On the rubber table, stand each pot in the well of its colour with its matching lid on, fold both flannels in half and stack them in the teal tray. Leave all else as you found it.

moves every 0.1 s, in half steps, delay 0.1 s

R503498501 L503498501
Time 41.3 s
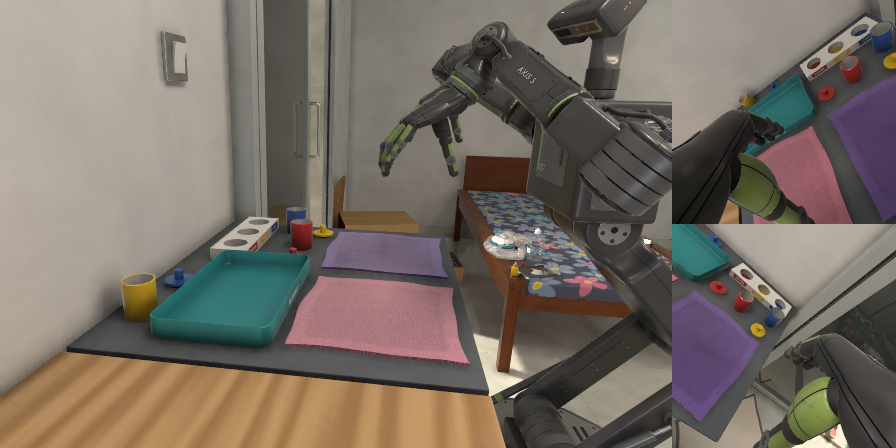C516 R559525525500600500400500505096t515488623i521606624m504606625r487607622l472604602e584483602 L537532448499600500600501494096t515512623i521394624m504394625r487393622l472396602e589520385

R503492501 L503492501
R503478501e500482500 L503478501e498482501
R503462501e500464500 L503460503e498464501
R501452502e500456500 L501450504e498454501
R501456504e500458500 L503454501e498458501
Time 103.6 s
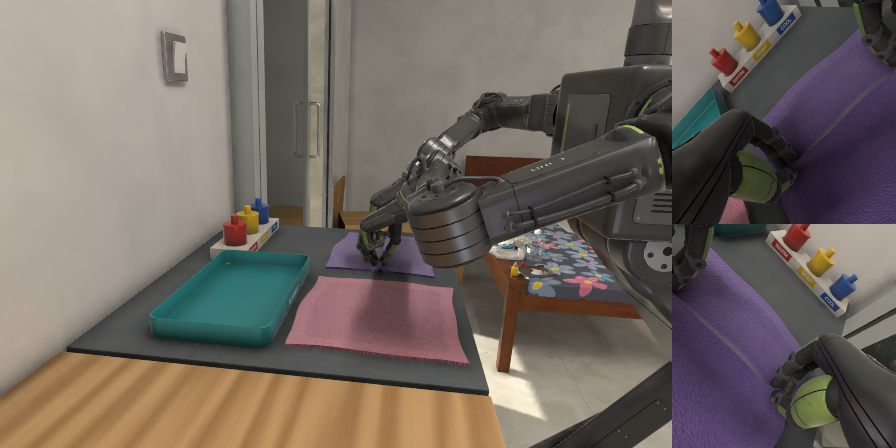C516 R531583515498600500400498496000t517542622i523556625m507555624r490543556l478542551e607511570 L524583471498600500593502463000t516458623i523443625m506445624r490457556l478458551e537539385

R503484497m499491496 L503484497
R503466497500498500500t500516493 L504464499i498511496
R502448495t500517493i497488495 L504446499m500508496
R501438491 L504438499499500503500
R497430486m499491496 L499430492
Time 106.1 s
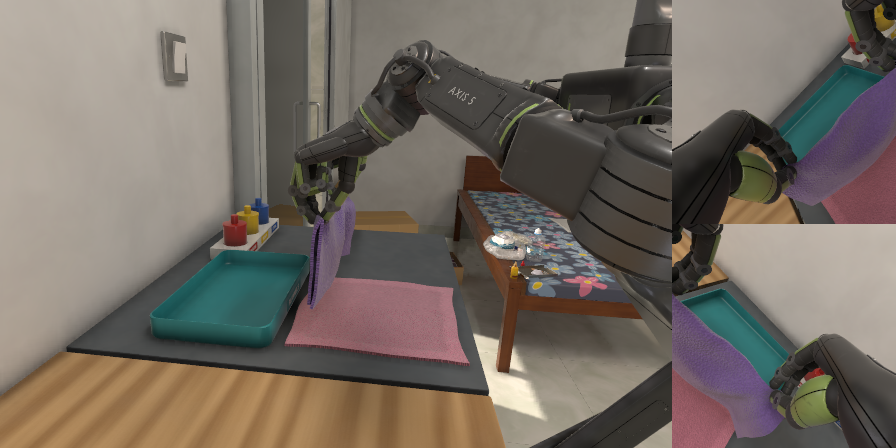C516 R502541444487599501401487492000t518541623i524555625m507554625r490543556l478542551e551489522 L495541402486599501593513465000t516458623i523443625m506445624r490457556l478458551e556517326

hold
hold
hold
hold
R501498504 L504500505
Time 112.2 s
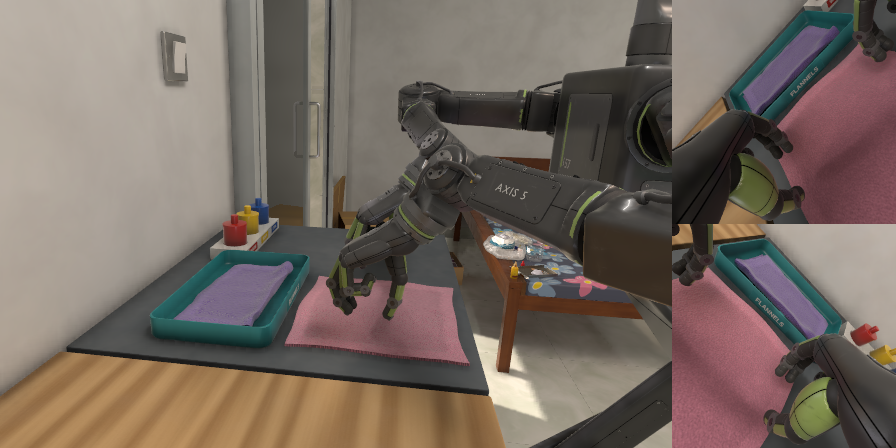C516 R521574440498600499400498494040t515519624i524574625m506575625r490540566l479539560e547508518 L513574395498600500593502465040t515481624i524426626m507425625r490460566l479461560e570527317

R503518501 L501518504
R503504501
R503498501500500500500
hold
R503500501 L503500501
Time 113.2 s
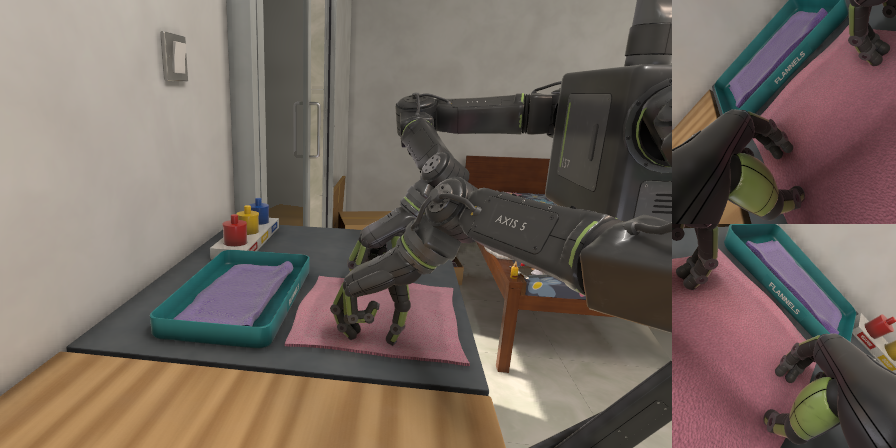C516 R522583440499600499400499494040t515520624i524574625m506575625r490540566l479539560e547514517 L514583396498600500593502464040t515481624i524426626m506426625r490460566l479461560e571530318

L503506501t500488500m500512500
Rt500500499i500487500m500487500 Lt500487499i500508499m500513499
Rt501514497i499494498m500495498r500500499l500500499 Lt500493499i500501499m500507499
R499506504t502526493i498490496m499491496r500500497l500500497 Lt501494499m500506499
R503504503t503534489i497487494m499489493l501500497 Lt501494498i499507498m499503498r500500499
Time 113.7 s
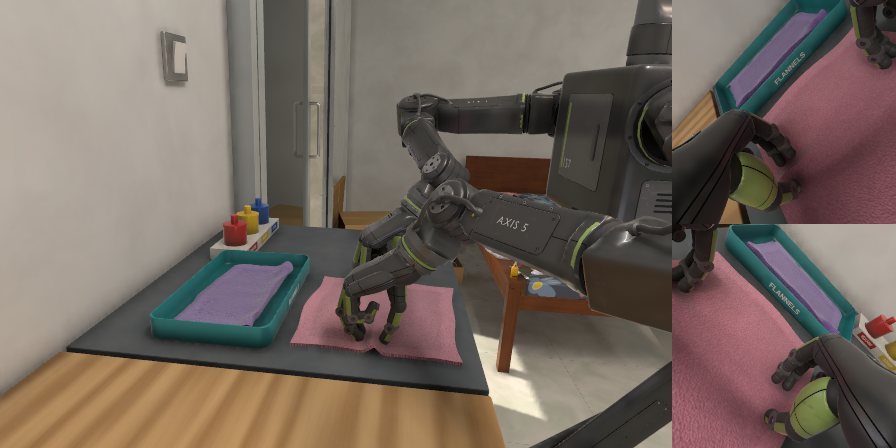C516 R522583440499600499400499494026t515521624i524563626m507563626r490540566l479539560e547514517 L514583396498600500593502464021t514472625i524435626m507437626r490460566l479461560e571530318

Rt503526491i498488496r500500497 L504504501499500498500t502483494i498512497m499508496r500500497l500499498
R503502503i499490497m500493497r500500497l501501497 Lt503473490i498517495m499513494l501500497
R504504505t502515494 Lt503475490i498514496m499511495r500500497
Rt502516494i499490497m499492498r500500497 Lt502483493r500500497l501500497
R503504503t502517493i498489497m499491497r500500497l500500498 L504502499t502484493i498510497m500508497r500500497
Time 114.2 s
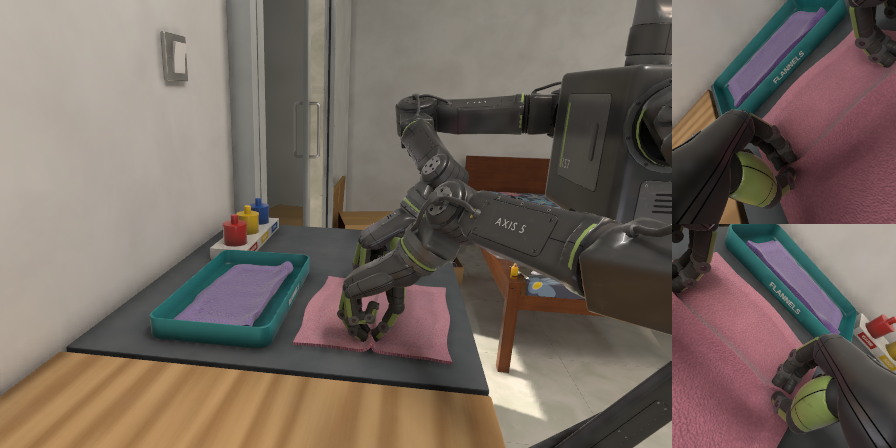C516 R522583440499600499400499494002t516540621i523558624m506558623r490540561l479540555e547514517 L514583396498600500593501464001t516459621i524443624m506444623r490460563l479461557e571530318

Rt502518492i498488496m499490496l500500498 L504504499t502483493i498511496m500508497r500500497l500500498
Rt502519492i498488496m500490496r500501497l500500498 Lt502482493i498512496m500509497r500500497l500500498
Ri498488496m500490496l500501498 Ll500500498
Lt502484493r500499497l500499498
Rm499490496r500501499 Lt501487495i498510497m499508497l500499498
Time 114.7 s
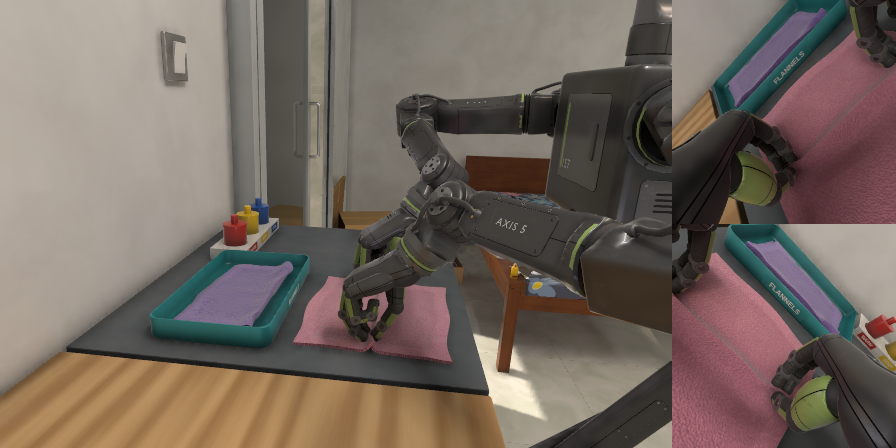C516 R522583440498600499400498494002t516540622i523557624m507557624r490540558l479540552e547514517 L514583396498600500593502464000t516459622i524443625m506445623r490460559l479461554e571530318

Rt502517493m499491496l500501499 Lt501488495m499507497
R504504505i499489496r499501499 L504502501t501486495i498511497m499508497r499499499l500499499
R504500505r499501499 L504500499t502484493i498511496
Rr499502499 L504498499m500509496r500499499l500499499
R505498502t501517493 L506498498t502483493i498511496r500498499
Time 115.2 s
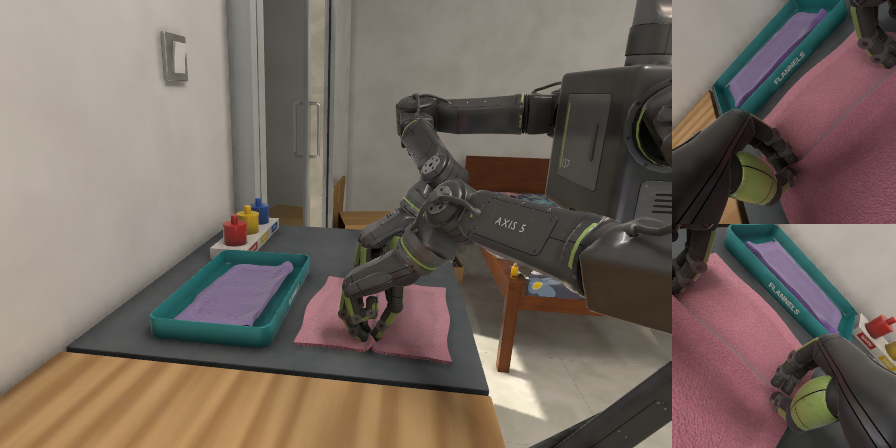C516 R522583440499600499400498494002t516540622i524557625m507556624r490542556l478541551e547514517 L514583396498600500593502464000t516460622i523444625m505446624r490459557l478459551e571530318

R505496502 L506494498i498511496
R505490502 L504490501
R503476503m499491496 L503474501i498511496
R501460502502500499500 L503458501
R500446500 L501446504
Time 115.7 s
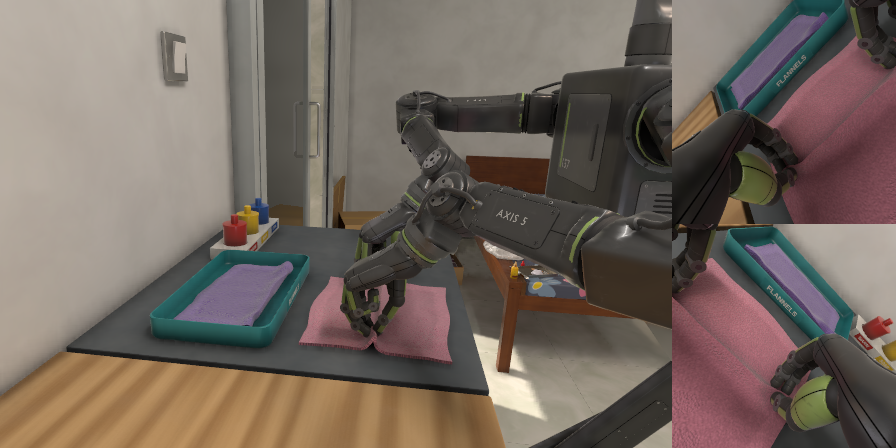C516 R522580440499600499400499494002t516540622i524557625m507556624r490543556l478542551e547512517 L514579396499600500593501464000t516460622i524445625m506446624r490457556l478459551e571529317

R500438500t501517494 L499438504m499509496
R496430501501502502500 L498430505499502503500
R494422502501500504500 L496424506499502504500
R491418503501500504500t501517493i498488496m499490495 L492418507499500504500t501482493i497511496
R485418505499500504500 L486416507501500504500
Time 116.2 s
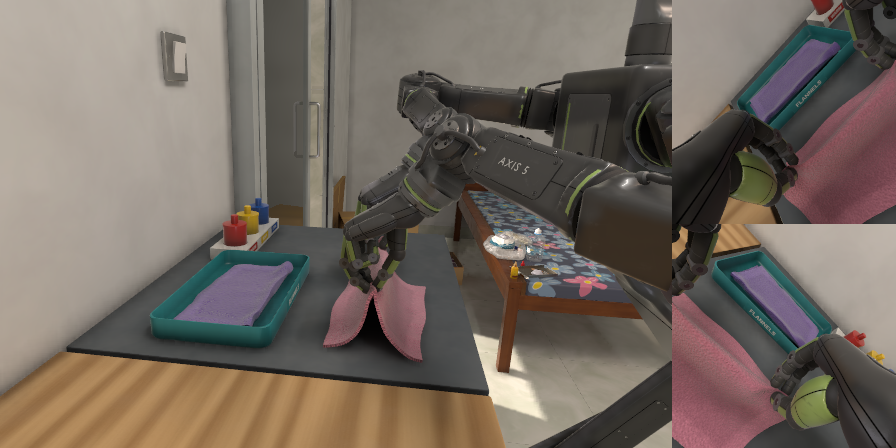C516 R521562440497600500400497494002t516540623i524557625m506557625r490543556l478542551e547502518 L513562397497600500593503464000t516460623i524446625m505447624r490457556l478459551e568524318

R472420510500500506500 L472420510502500506500
R458426514501498508500t501518493i497488496 L458428514501500508500m500509496
R443444518501498510500 L445444519501498510500i498512495e462486526
R435462520501498510500 L440462521501498510500t502481492
R446478516501498508500m499489495 L449478518501498508500
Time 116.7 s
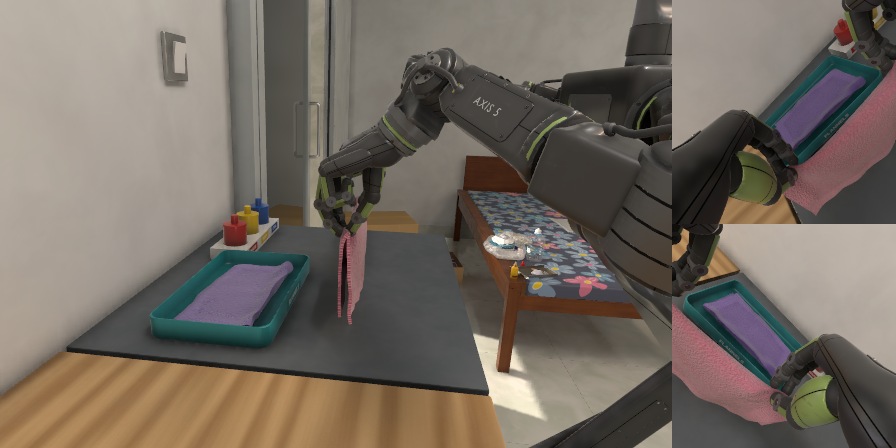C516 R509544443491600501401491493002t516540623i524556626m506556625r490543556l478542551e550492521 L502543400490599501593510465000t516460623i524446625m505447625r490457556l478459551e560519322

R464488512 L466488512500498506500m500510495
R485494505i497487495 L485494505
R499498503501500502500t501519492
hold
hold
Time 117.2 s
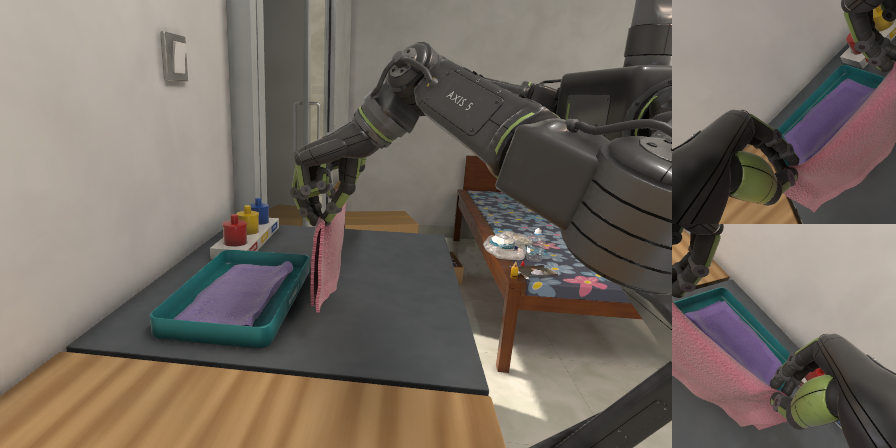C516 R502542444488599502401488492002t516539623i523556626m506556625r490543556l478542551e550491522 L495541402487599501593513466000t516460623i525446625m507447625r490457556l478459551e556519326

hold
hold
R480498505499500504500 L480498505501500504500
R456498509501500508500 L456498507501500508500
R430500512502500512500 L428500512502500512500
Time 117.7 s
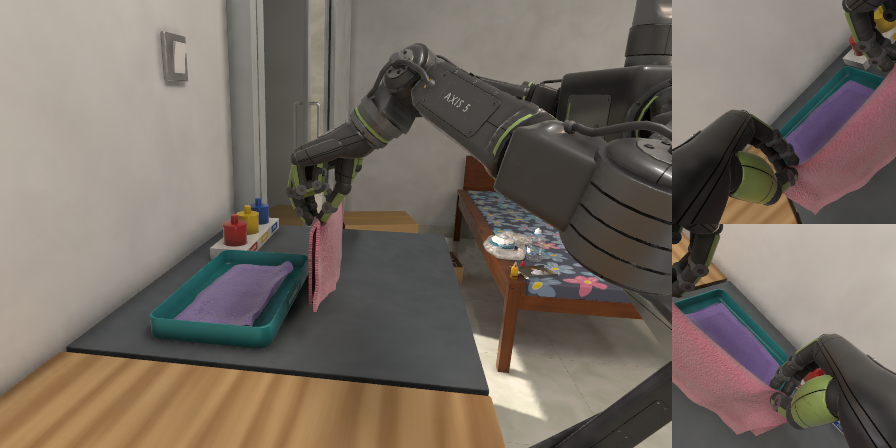C516 R499542445486599502401486492002t516540623i523556626m506556625r490543556l478542551e550492522 L492541403485599502593515466000t517460623i525446625m507447625r490457556l478459551e555520327

R412502516501500515500 L410500516503500514500
R402502517501500516500 L402500517501500516500
R402500517502500518500 L402500517502500518500e471506538
R402498517502500518500 L402498517503500520500
R402500517502500518500 L402498515503500520500
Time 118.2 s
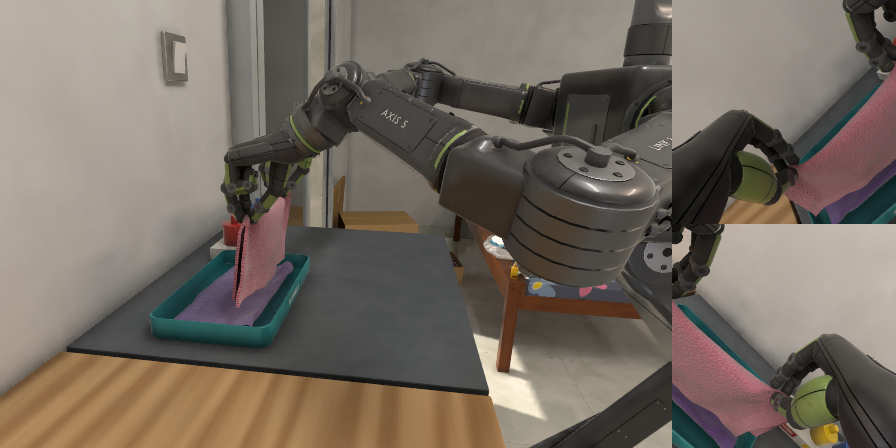C516 R474543448473596503404473492001t516540623i523557626m506556625r490543556l478542551e548495518 L467542406472596504590527466000t517460623i525446625m507447625r490457556l478459551e548522336

R404504516502500518500 L402504515502500518500
R412512514502500518500 L410510514503500516500
R436530512501500515500 L438528511502500512500
R469548509 L468546505501500508500
R504554505498500501500 L499554498501500502500
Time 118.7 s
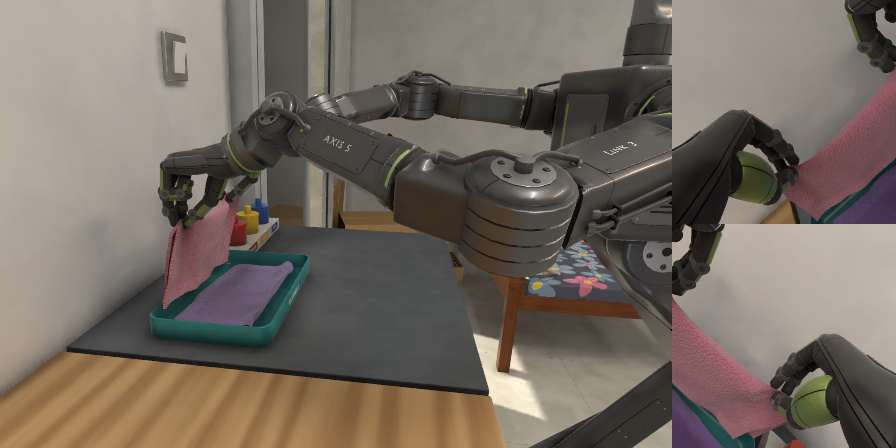C516 R451548451461592505408461491001t516540623i523557626m506556625r490543556l478542551e545502510 L444547409461592505586539466000t517460623i525446625m507447625r490457556l478459551e541525348

R526550502498500494500 L523550494501500496500
R542546498498500488500 L542542492498500488500e514510480
R550540497499500484500 L550540491497500484500e512502479
R552538497498500482500 L552536490496500482500
R550538497498500482500 L551538493498500482500
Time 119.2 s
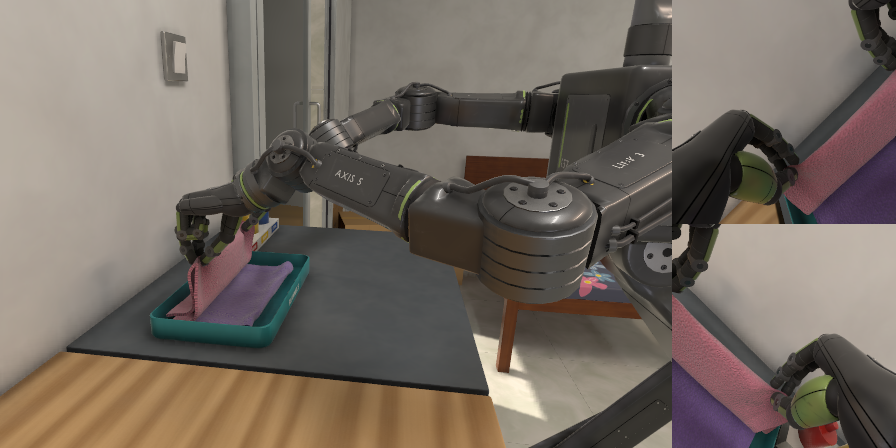C516 R460561450470595503405470492001t516540623i523557626m506556625r490543556l478542551e545508512 L452560408468595504589531466000t517460623i525446625m507447625r490457556l478459551e544530344

R548540498497500484500 L548540492498500482500
R546540497497502484500 L544540493496500482500
R542540498499500484500 L542538494497500484500
R538538500499500485500 L540538494497500486500
R532530500499500490500 L532532495498500488500
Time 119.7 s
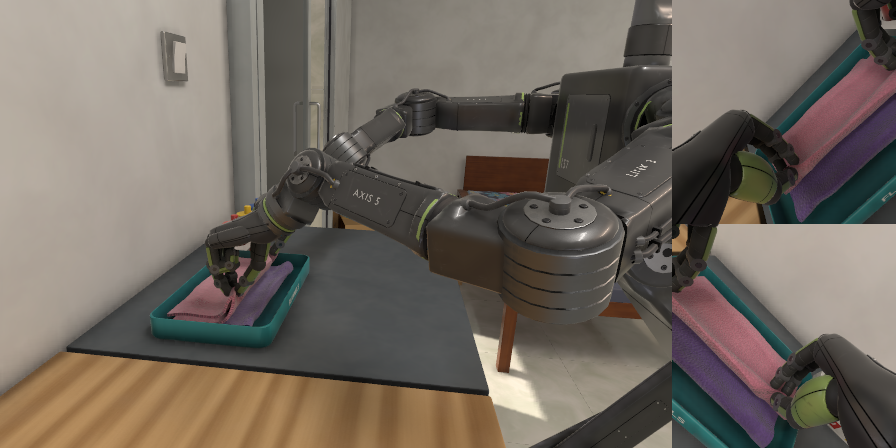C516 R472572449484599501402484492002t516540623i523556626m506556625r490543556l478542551e546511515 L465571406483599503592517465000t517460623i525446625m507447625r490457556l478459551e548533340

R525524500499500492500m500489495 L524524496497500491500
R515512501500500494500 L514510497498500494500
L506502498
hold
hold
Ri498487495
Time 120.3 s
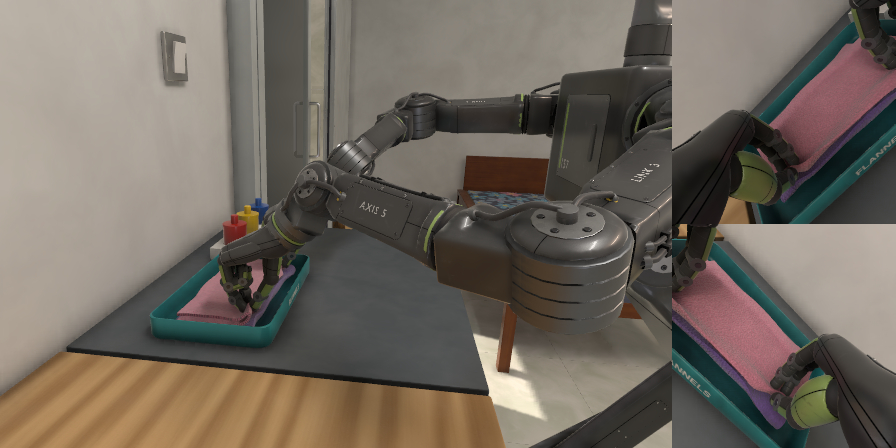C516 R476577448490599501401490492001t516539623i523556626m507555625r490543556l478542551e546513515 L469576405489599502593511465000t517460623i525446625m507447625r490457556l478459551e549534339

Rt501511496i499493497m499496497r500499502l500499501 L502494499t500489496i498505498m499503498r500501502l500501501
R501494502t499495499i500506499m499507499r500498506l501498505 L502492499t499505500i499492500m500491500r500501504l501502505
Rt499485501i500514500m500515500l501497506 Lt498517501i499484500m500483500r500503507l501503506
R503494501t499482501i500515499m500515500r500499508l501499507 L500494500t498519502i499484500m500482501r500502508l501501507
R503490501i500511500m500511501 L501490502t499516501r500501505
R503472501t500494500i500504500m500504500r500499503 L501472504t500506500i500496500m500496500r500500502
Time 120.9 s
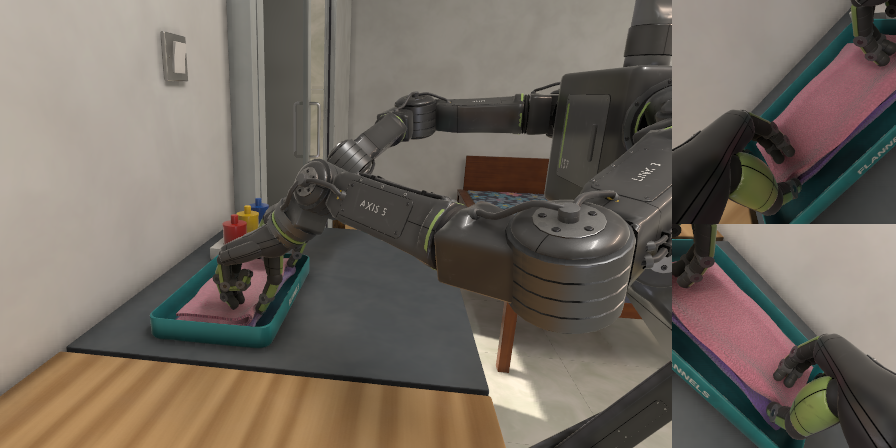C516 R476576448490599501401490492029t515525624i524569625m506570625r490541564l479539558e546513515 L469576405489599501593511465030t515475624i524430626m506430625r490460564l479461558e549534339

R505452502t500497500i500502500m500502500r500500501l500500501 L505452502t500503500i500498500m500498500r500500501l500500501
R517436505499500498500i500501500 L518436496499500498500r500500501
R532428506t500495500i500504500m500504500 L532430489499500496500t500504500i500496500m500495500
R552436509499500496500m500504500 L548436479498498494500m500496500
R568448512497500492500t500494500i500506500m500506500 L562446472498500494500t500505500i500495500m500495500e524468460
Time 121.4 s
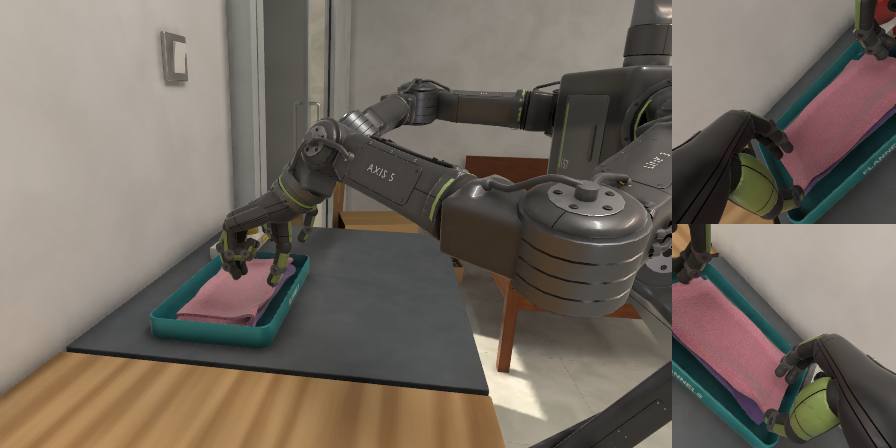C516 R481562449490600501401490492040t515519624i524574625m506574625r490540566l479539559e547506518 L473562403490600501593509465040t515481624i524426626m506425625r490460566l479461559e549529336

R573454515499500492500i500505500m500505500 L568454470497500492500t500505500i500495500m500496500
R575454514499500492500t500495500i500506500m500505500 L570454469499500492500t500505500i500495500m500495500
R575456514499500492500t500495500i500505500m500504500 L568456470499500492500t500505500i500495500m500495500
R570458514497500492500t500495500i500505500m500505500 L564458469497500492500t500505500i500496500m500495500
R556466510497500492500 L552466478497500492500i500496500
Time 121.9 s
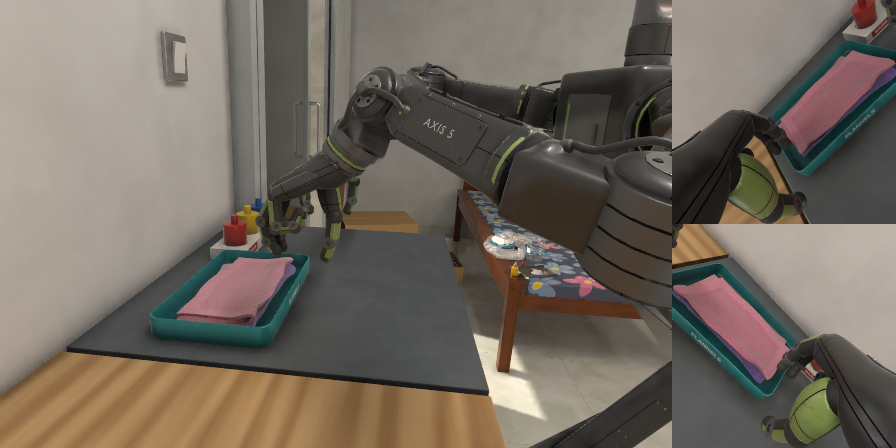C516 R500550453497600500400497492055t515512624i524582625m506582625r490540566l479539559e552497528 L491550394496600500594503466054t515488624i524419626m506418625r490460566l479461559e557522325

R539476508 L535476486i500498500
R518488504 L517488494
L506494500
hold
hold
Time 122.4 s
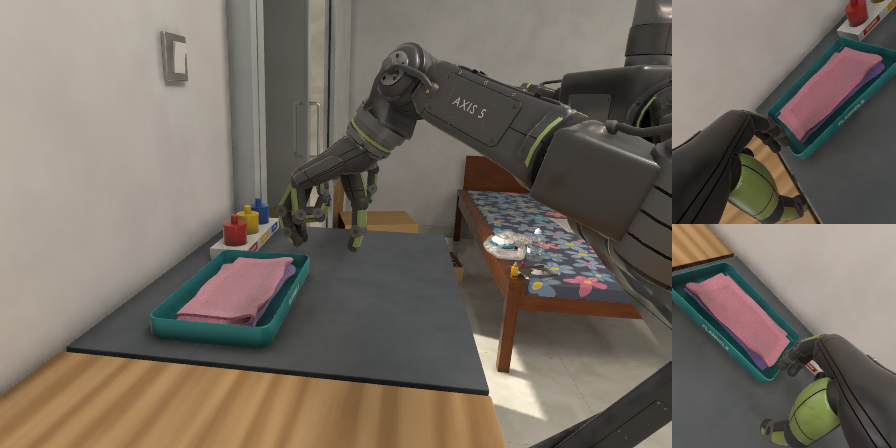C516 R507546454500600499400500492060t515510624i524584625m506585625r490540566l479539559e555494532 L497546391499600499594501466059t515490624i524416626m506416625r490460566l479461559e561519321

R503498503
hold
hold
hold
hold
hold
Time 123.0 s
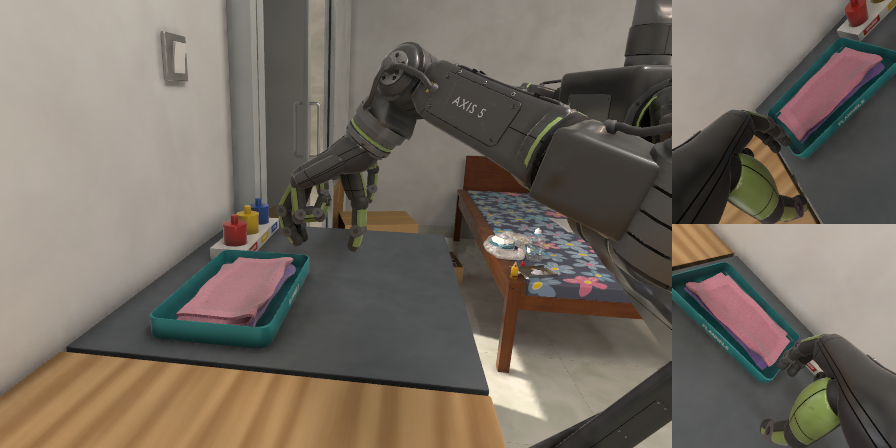C516 R507546454500600499400500492060t515510624i524584625m506585625r490540566l479539559e555494532 L497546391499600499594501466059t515490624i524416626m506416625r490460566l479461559e561519321

R503498501
hold
hold
hold
hold
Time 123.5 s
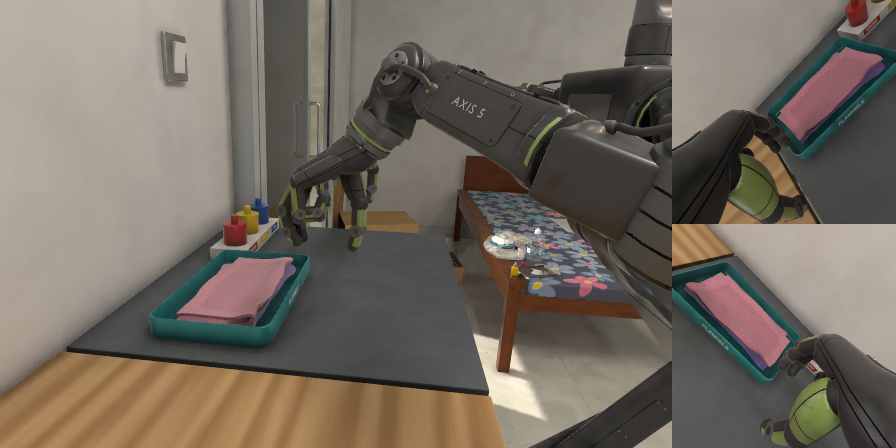C516 R507546454500600499400500492060t515510624i524584625m506585625r490540566l479539559e555494532 L497546391499600499594501466059t515490624i524416626m506416625r490460566l479461559e561519321

done
